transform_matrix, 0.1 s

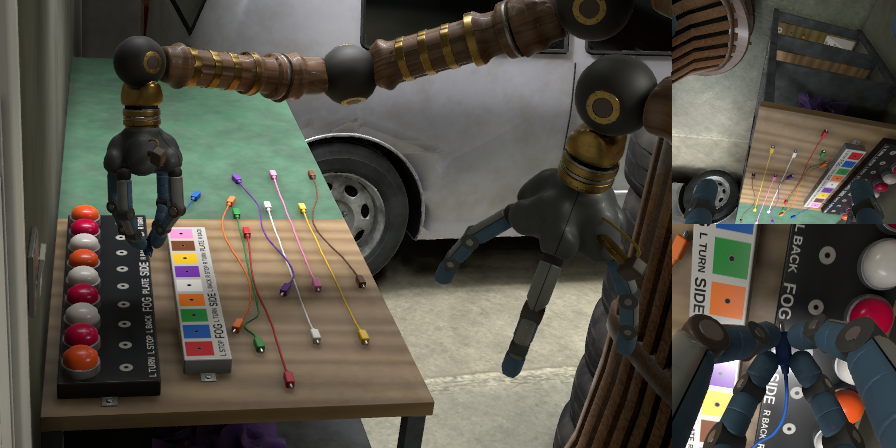R 811 -200 137, -5 26 -97, 81 -55 -19, 18, tips 0 -18 179, 17 0 179, 1 20 180, -19 -1 180. L 394 368 322, 5 -20 -98, 53 83 -15, 195, tips 0 110 179, 110 0 179, 0 -110 179, -110 0 179. Base. Camera 892 1336 885, -23 -88 -42, -97 21 10
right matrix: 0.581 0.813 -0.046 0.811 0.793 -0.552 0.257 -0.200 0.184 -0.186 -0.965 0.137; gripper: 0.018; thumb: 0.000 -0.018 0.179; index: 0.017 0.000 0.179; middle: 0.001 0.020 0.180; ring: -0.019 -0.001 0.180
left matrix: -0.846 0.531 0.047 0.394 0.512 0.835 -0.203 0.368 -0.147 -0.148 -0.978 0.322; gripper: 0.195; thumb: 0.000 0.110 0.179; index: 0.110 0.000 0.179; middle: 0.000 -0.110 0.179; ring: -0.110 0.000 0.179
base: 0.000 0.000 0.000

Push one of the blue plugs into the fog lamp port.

right matrix: 0.580 0.813 -0.047 0.812 0.793 -0.552 0.257 -0.199 0.183 -0.186 -0.965 0.137; gripper: 0.003; thumb: 0.000 -0.017 0.179; index: 0.018 0.000 0.179; middle: -0.006 0.008 0.174; ring: -0.009 0.007 0.175
